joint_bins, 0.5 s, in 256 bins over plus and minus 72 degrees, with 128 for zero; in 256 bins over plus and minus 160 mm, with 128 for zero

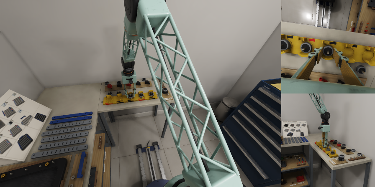R joints -11 50 96 0 34 11, 839 159 55, 0 0 -100, 0 100 0, 48. Torso joints 145. Base. Camera 62 196 780, 72 -13 -68, -17 -99 0

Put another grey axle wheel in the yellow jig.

128 129 128 128 127 128 56 128 128 128 128
